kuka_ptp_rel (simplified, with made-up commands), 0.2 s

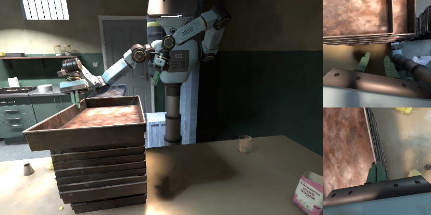R joints -15 49 46 109 66 -90 -5, 352 -570 1238, 55 6 -83, -6 -99 -11, 3. L joints 126 -10 -110 101 -63 41 -11, 287 -193 1315, 5 -37 -93, -92 34 -18, 42. Torso joints 561. Camera 1168 -367 1475, -92 22 -31, 24 97 -1

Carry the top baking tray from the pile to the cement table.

R: PTP_REL {A1 0.30, A2 1.24, A3 -0.22, A4 0.19, A5 0.09, A6 -1.12, A7 1.23}
R: GRIP(0.1)
L: PTP_REL {A1 0.03, A2 0.05, A3 -0.01, A4 0.09, A5 -0.02, A6 -0.04, A7 0.03}
